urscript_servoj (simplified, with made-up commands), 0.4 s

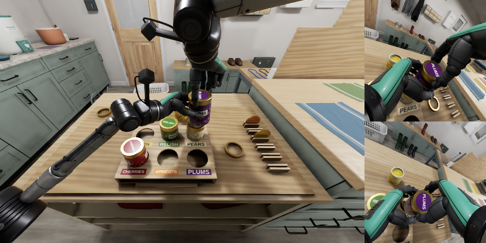R joints 147 24 -113 106 92 -86 101, 508 -54 245, 0 -2 -100, 89 -45 1, 65, tips 14 7 124, 24 87 125, 6 87 125, -10 43 56, -22 41 51. L joints 49 36 -40 123 47 -46 87, 506 -53 199, 0 -93 -37, -100 1 -1, 65, tips 14 -10 124, 21 -89 125, 4 -90 126, -13 -89 122, -28 -85 109. Torso joints 183. Base. Head 0 30. Camera 179 2 434, 75 0 -67, 0 -100 0
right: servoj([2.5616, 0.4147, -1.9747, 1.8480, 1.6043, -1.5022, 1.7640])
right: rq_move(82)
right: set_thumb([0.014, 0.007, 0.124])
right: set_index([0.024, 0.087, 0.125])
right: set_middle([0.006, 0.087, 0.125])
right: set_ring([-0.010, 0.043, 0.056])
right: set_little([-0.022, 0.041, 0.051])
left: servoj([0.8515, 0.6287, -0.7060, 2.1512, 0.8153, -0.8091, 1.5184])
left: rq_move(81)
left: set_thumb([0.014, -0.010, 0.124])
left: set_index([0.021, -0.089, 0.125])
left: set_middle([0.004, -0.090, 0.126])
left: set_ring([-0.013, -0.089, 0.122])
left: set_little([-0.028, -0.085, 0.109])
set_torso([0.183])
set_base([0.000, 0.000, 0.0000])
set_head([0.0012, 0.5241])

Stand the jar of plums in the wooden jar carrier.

right: servoj([2.5618, 0.4104, -1.9754, 1.8436, 1.6102, -1.5094, 1.7777])
right: rq_move(123)
right: set_thumb([0.025, 0.027, 0.123])
right: set_index([0.021, 0.076, 0.125])
right: set_middle([0.006, 0.078, 0.124])
right: set_ring([-0.010, 0.043, 0.055])
right: set_little([-0.021, 0.041, 0.051])
left: servoj([0.8462, 0.6204, -0.7050, 2.1603, 0.7790, -0.8224, 1.5435])
left: rq_move(121)
left: set_thumb([0.021, -0.041, 0.118])
left: set_index([0.020, -0.071, 0.124])
left: set_middle([0.004, -0.080, 0.124])
left: set_ring([-0.013, -0.085, 0.122])
left: set_little([-0.027, -0.085, 0.109])
set_base([0.000, -0.001, -0.0007])
